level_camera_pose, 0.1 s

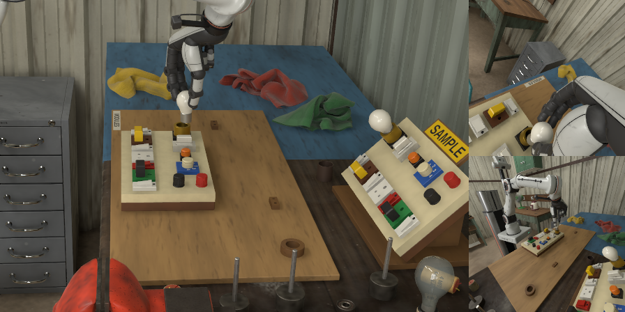R -72 596 1637, 0 100 0, -51 0 86, 36, tips 22 35 177, 34 92 178, 9 93 177, -14 61 79, -31 59 72. Base. Camera 755, 2 41 91, 100 -6 0
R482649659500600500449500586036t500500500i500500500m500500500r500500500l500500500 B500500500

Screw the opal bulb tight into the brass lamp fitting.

R481650661500600500446500584021t502516497i498490497m500494498l501499501
